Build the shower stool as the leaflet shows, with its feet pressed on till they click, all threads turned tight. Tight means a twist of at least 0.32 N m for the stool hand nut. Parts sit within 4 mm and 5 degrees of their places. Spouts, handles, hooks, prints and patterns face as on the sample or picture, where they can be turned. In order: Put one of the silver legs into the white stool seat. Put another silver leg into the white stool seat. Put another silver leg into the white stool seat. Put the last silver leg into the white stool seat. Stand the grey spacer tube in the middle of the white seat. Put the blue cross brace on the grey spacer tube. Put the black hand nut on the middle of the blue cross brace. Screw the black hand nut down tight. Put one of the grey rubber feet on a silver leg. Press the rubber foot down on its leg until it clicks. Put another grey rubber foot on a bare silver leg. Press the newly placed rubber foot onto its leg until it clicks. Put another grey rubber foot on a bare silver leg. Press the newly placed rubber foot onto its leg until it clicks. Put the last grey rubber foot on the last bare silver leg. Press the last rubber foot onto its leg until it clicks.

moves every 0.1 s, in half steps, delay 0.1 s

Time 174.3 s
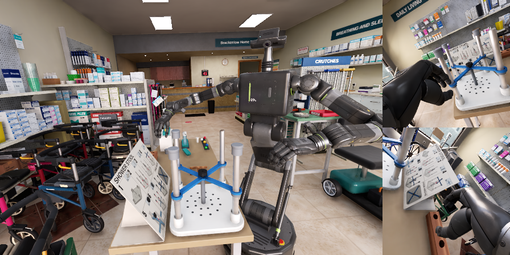C516 R455589505485597480450475417057t515511624i524583626m507583625r490540566l479539559e516543602 L578580393442580515581554524013t515467624i521440625m504440625r488439621l472437610e697560419

R497564587520534514500
R495556587520534510500
R493550584521534506500
R491546584524534505500
R491544584524536503500
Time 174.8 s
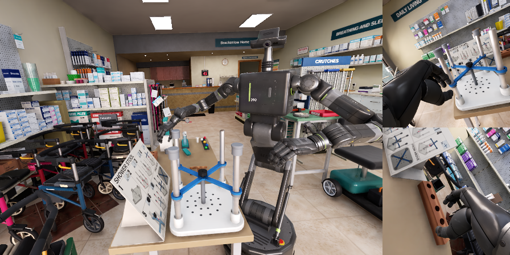C516 R453604528473596502430481431057t515511624i524583626m507583625r490540566l479539559e531557606 L578580393442580515581554524013t515467624i521440625m504440625r488439621l472437610e697560419

R490538582522534500500
R490534582523534498500
R490534584523534496500
R490534582521534496500
R488544571519530496500
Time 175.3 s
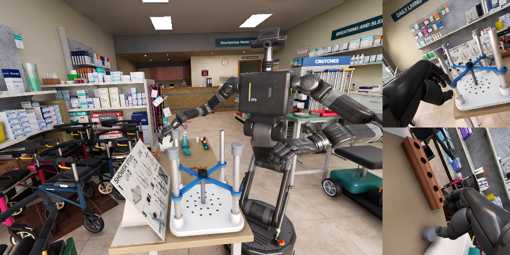C516 R450613551478593528412494453057t515511624i524583626m507583625r490540566l479539559e536563605 L578580393442580515581554524013t515467624i521440625m504440625r488439621l472437610e697560419

R491558557515526495500
R495558538511516496500
R496548518e500514488
R499528504502502500500e497506493
R500510498e498502498
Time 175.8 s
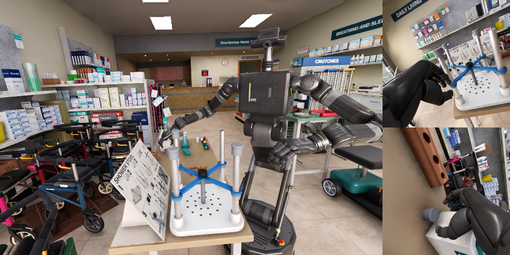C516 R449626563486591540405500467057t515511624i524583626m507583625r490540566l479539559e537567602 L578580393442580515581554524013t515467624i521440625m504440625r488439621l472437610e697560419

Re500502500
hold
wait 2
R498498498
hold
R499498496
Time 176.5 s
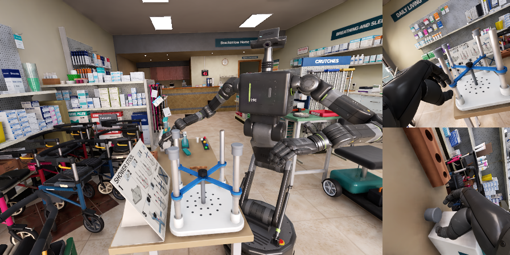C516 R449627562486591540405500468057t515511624i524583626m507583625r490540566l479539559e537567602 L578580393442580515581554524013t515467624i521440625m504440625r488439621l472437610e697560419

hold
hold
hold
R500520500t500504500i500496500m500496500
R500538502t500505500i500495500m500495500
R500544500t500505500i500495500
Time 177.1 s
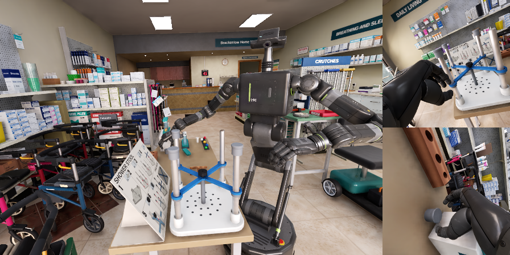C516 R449630562486591540405500468054t515512624i524581626m507581625r490540566l479539559e537569600 L578580393442580515581554524013t515467624i521440625m504440625r488439621l472437610e697560419

R498532498t500504500i500495500m500495500
R500518498500498500500t500504500i500495500m500495500
Rt500504500i500495500
Rt500504500i500494500m500495500
Rt500504500i500494500m500495500
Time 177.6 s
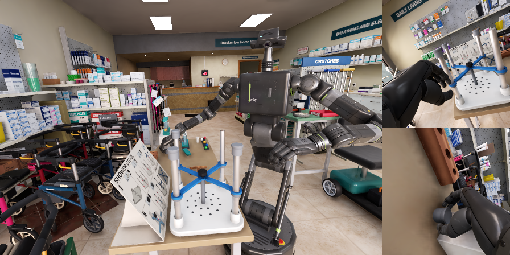C516 R449635562486591540406500467040t515519624i524573626m507574625r490540566l479539559e538571599 L578580393442580515581554524013t515467624i521440625m504440625r488439621l472437610e697560419

Rt500504500i500494500
Rt500504500i500494500m500495500
Rt500499500i500494500m500501500
Rt500507499i499497499m500497499
Rt501516497i499495498m499494498r500500497l501501498
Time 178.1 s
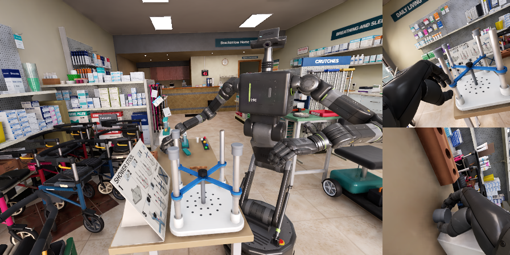C516 R449635562486591540406500467033t515520625i524566626m507570625r490540566l479539559e538571599 L578580393442580515581554524013t515467624i521440625m504440625r488439621l472437610e697560419

Rt502523494i498492497m499491497
Rt502520495l501500497
Rt502520495i499489497m500490497r500500497l500500497
R498494500i499488497
R498470500t501519495m500490497r500500497l500500498
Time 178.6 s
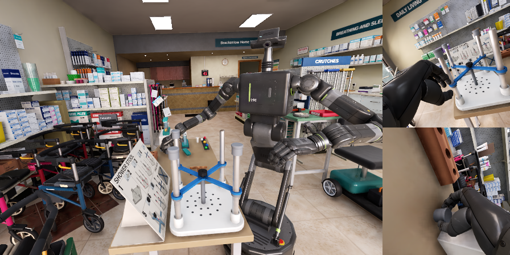C516 R449635562486591540406500467028t515524624i524566625m506569625r491540562l479539556e538571599 L578580393442580515581554524013t515467624i521440625m504440625r488439621l472437610e697560419

R501444496r500500497l500501498
R506422481500494500500
R513416464500484498500i498490497r499501497l500501498
R522426439502474500500
R532446419502466500500
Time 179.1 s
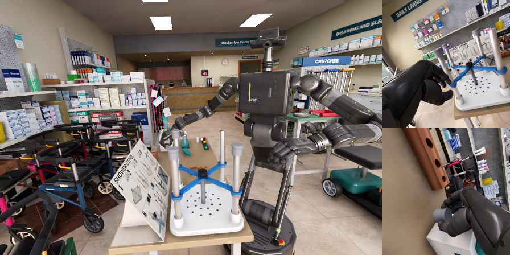C516 R450619558483591539408500460028t515524624i524565625m506568625r490541558l479540553e535564604 L578580393442580515581554524013t515467624i521440625m504440625r488439621l472437610e697560419

R537458407500460500500i499490497r500501499l500501499e476474506
R534458409500460498500
R536460411500460498500
R536456411498460500500r500502499l500501499
R538456414498460500500
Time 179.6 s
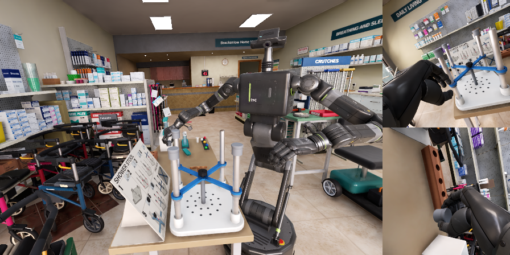C516 R459608534471590531427500431028t515524624i524565625m506568625r490542557l478542552e528557604 L578580393442580515581554524013t515467624i521440625m504440625r488439621l472437610e697560419

R538454414500460500500
R537450416500460500500
R539448416500460500500
R541446418498460498500
R543444419498460498500
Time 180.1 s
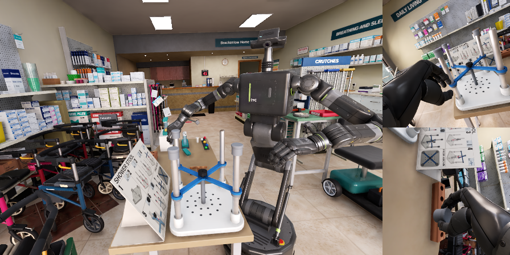C516 R469596512461590519456500410028t515524624i524565625m506568625r490543556l478542551e517550600 L578580393442580515581554524013t515467624i521440625m504440625r488439621l472437610e697560419

R544440421498460500500
R545436425500460500500
R547430428500460500500
R549428430500460500500
R552426431498460498500
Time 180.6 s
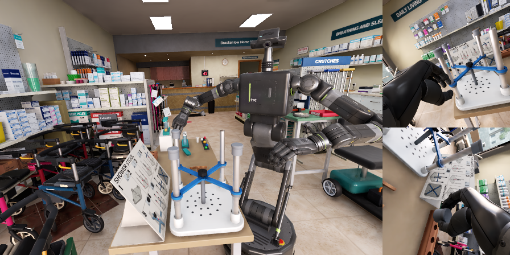C516 R481580492457590505490501400028t515524624i524565625m506568625r490543556l478542551e507547589 L578580393442580515581554524013t515467624i521440625m504440625r488439621l472437610e697560419

R554424433498460498500
R558428434498460500500
R562434435500460500500
R566440434500458500500
R567446432500460500500
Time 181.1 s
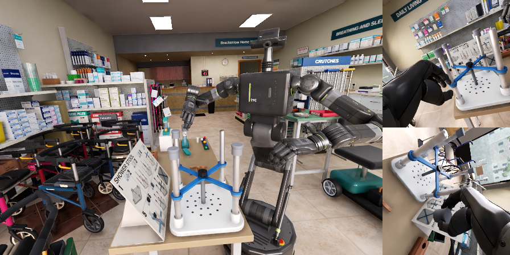C516 R496562475459590489526501403028t515524624i524565625m506568625r490543556l478542551e500550569 L578580393442580515581554524013t515467624i521440625m504440625r488439621l472437610e697560419

R571454432498460498500
R572460433498460498500
R576466434500460500500
R579472432500460500500
R583476431500460500500
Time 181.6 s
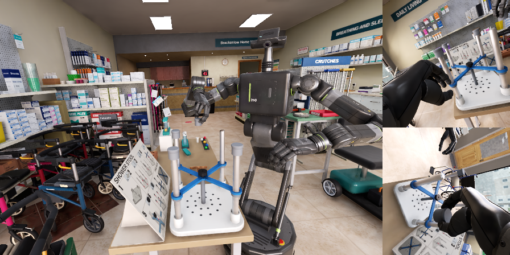C516 R515552457465591476559501419028t515524624i524565625m506568625r490543556l478542551e497551543 L578580393442580515581554524013t515467624i521440625m504440625r488439621l472437610e697560419

R581482432498462500500
R578486436498464500500
R570494445498468498500
R548508465500478500500
R526518483500488500500
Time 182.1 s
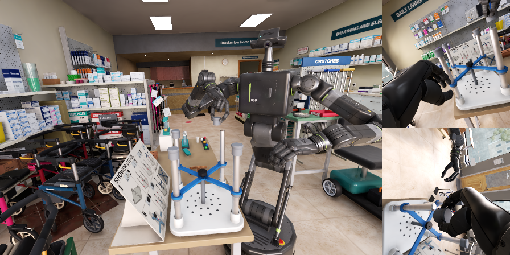C516 R535549440475591466581500441028t515524624i524565625m506568625r490543556l478542551e501551523 L578580393442580515581554524013t515467624i521440625m504440625r488439621l472437610e697560419

R509516496
hold
R499498504498500500500
hold
R499500504
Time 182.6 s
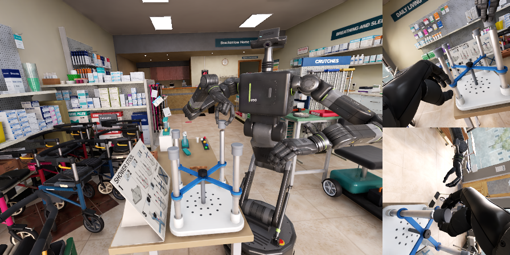C516 R537552438476591465583501444028t515524624i524565625m506568625r490543556l478542551e501552522 L578580393442580515581554524013t515467624i521440625m504440625r488439621l472437610e697560419

R499510506
R500518508e506518509
R501522506
R501520504
R500522502
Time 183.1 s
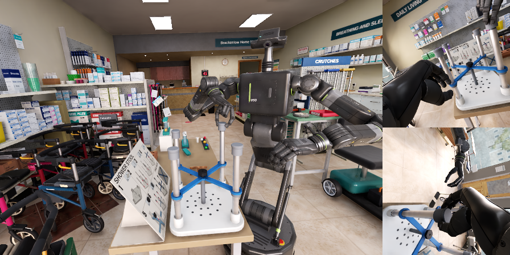C516 R537555439476590465583500444029t515523624i524566625m506568625r490543556l478542551e502555524 L578580393442580515581554524013t515467624i521440625m504440625r488439621l472437610e697560419

R499524504
R497524504
R499520504
R498512502
hold
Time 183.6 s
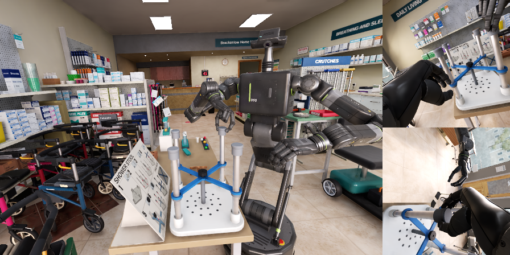C516 R537560439476590464583500444029t514523624i524566625m506569625r490543556l478542551e503558527 L578580393442580515581554524013t515467624i521440625m504440625r488439621l472437610e697560419

hold
R498502502t502515497i499492498m500493498
R498498502t501505499i500497499m500497499
Rt500499500i500501500m500501500
R497498504t500499500i500501500m500501500
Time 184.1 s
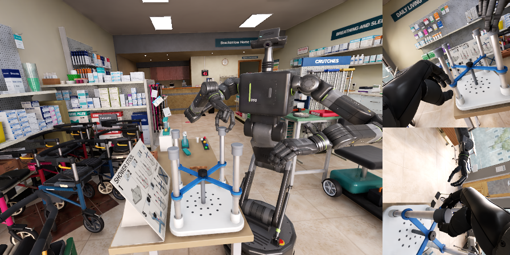C516 R537560439476591465583500444032t514521624i524567625m506570625r490543556l478542551e503558526 L578580393442580515581554524013t515467624i521440625m504440625r488439621l472437610e697560419

Rt500499500i500502500m500502500
Rt500498500i500502500m500502500
R500496502t500495500i500507500m500505500r500499501l500499501
R500492502t500490500i499514500m500510500r500499502l501498504
R500474502t501491500m500510500r500498506l500499503
R504456501i500508500r500499504l501498505
R521450488t501498500r500499507l500500503
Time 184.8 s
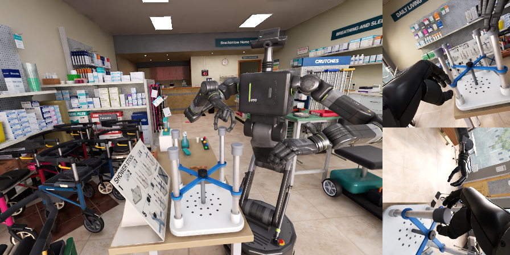C516 R537557439476590465583500444054t515512624i523581625m506581626r490541560l478541554e502555524 L578580393442580515581554524013t515467624i521440625m504440625r488439621l472437610e697560419

R536462474r500499505l500500503
R536490474r500499504l500500502
R524518484
R511528494
R502524500l501500501
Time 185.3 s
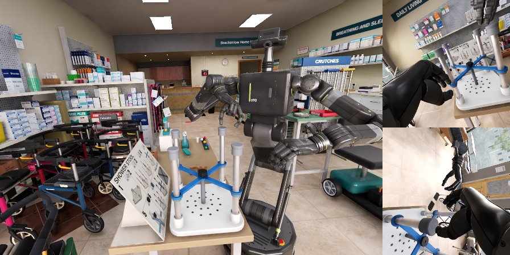C516 R544554434476591465583501444057t515511624i524583626m506583625r490540566l478540558e505554517 L578581393442580515581554524013t515467624i521440625m504440625r488439621l472437610e697560419

R499522504
R498530502
R494536499t505501501l500499501
R492540498t508502501
R490536498t511504502
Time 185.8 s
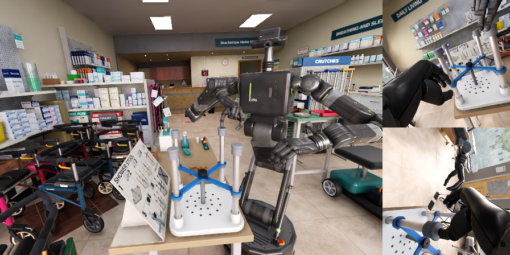C516 R545557434474590464583502444060t505508623i524583626m506583625r490540566l479539559e505555518 L579580394442580515580554524013t515467624i521440625m504440625r488439621l472437610e697560419

Rt516505502
Rt520507502
Rt523508502
Rt525508502
R490524498t527505502i500504500m500504500
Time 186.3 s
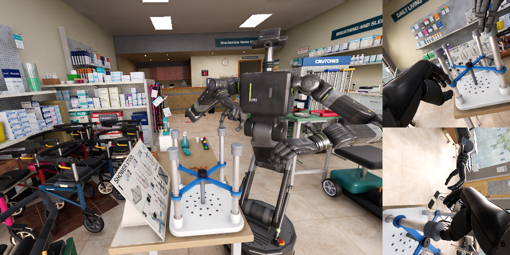C516 R545557434472589464583503444060t503508623i524583626m506583625r490540566l479539559e505555518 L578580393442580515580554524013t515467624i521440625m504440625r488439621l472437610e697561419

R492506498t530499502i500509500m500509500
R494482501t531498501
R498452512t528497500
R505426527t520498499
R511422555t497497500
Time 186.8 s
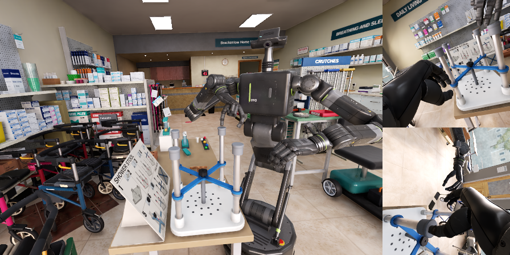C516 R544548436475590465583501444071t535505624i524591626m506591625r490540566l479539559e503550515 L578581393442580515581554524013t515467624i521440625m504440625r488439621l472437610e697561419

R519440577t487497500
R520458584t485497500
R518468575t486499500
R511478557
R507486538e496498507
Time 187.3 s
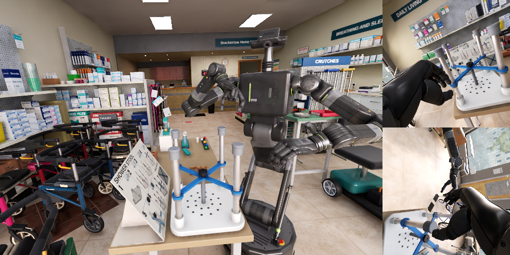C516 R549537453476590464583500444075t516502625i524591626m506591625r490540566l479539559e499545520 L578580393442580515581554524013t515467624i521440625m504440625r488439621l472437610e697560419

R504492519
hold
R500498502
hold
hold
hold
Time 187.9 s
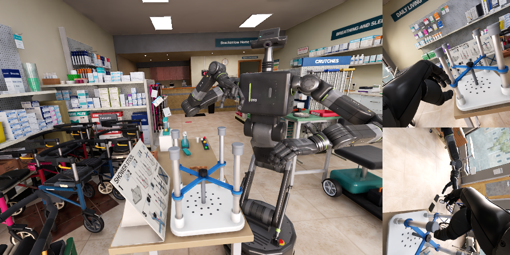C516 R550537456476590465583500444074t515502625i524591626m506591625r490540566l479539559e499546520 L578580393442580515581554524013t515467624i521440625m504440625r488439621l472437610e697560419

R499498504
hold
hold
R499500504
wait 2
L511494498t500505500i500494500m500494500r500494500l500494500
L521490496t500511500i500488500m500488500r500489500l500488500
L528488493t500516500i500484500m500484500r500485500l500485500
L529490496t500517500i500484500m500484500r500487501l500487500
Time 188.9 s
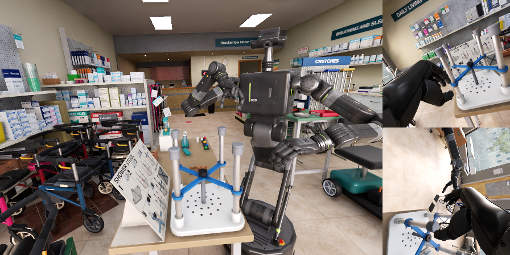C516 R549537456476590465583500444074t515502625i524591626m506591625r490540566l479539559e499546521 L581579392442580515581554524027t515474624i521432626m504432625r488432621l472429610e700559420

L528490493m500489500r500489500l501490499
L527490495r500493500l500493499
L525490495
L521490496
L513494498
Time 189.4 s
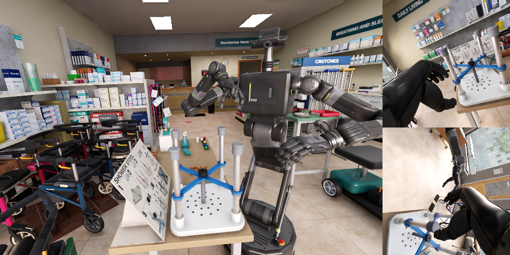C516 R550537456476590465583500444074t515502625i524591626m506591625r490540566l479539559e499546521 L588577390442580515580554524055t515488624i521419625m504418625r488418621l472416609e705555422

L504496501
hold
hold
hold
hold
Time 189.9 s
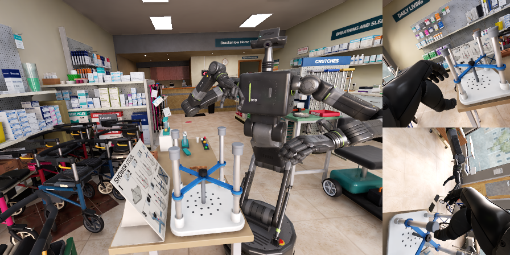C516 R550537456476590465583500444074t515502625i524591626m506591625r490540566l479539559e499546521 L589577390442580515581554524055t515489624i521419625m504418625r488418621l472415609e705555422

hold
hold
hold
hold
hold
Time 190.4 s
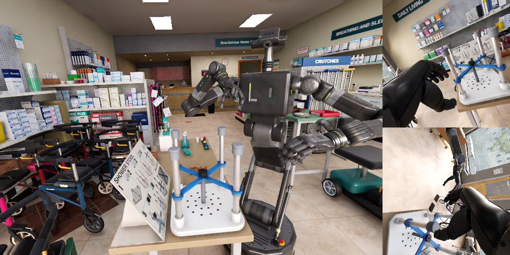C516 R550537456476590465583500444074t515502625i524591626m506591625r490540566l479539559e499546521 L589577390442580515581554524055t515489624i521419625m504418625r488418621l472415609e705555422

done
